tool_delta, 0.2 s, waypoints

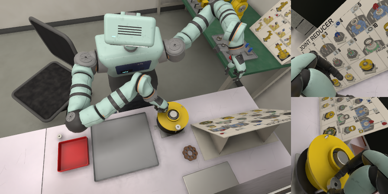R 75 691 331, -1 100 0, 90 0 -45, 9, tips 11 24 104, 13 54 105, 5 38 52. L 403 589 456, 0 100 1, -57 0 82, 20, tips 13 -16 105, 13 -62 106, 5 -36 62. Base. Camera 832, 0 86 50, 100 -1 0

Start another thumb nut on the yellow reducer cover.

R498500501500500549491t504513496i502484495m500500500 L500500500500500500501t500500500i500499500m500500500 B500500500
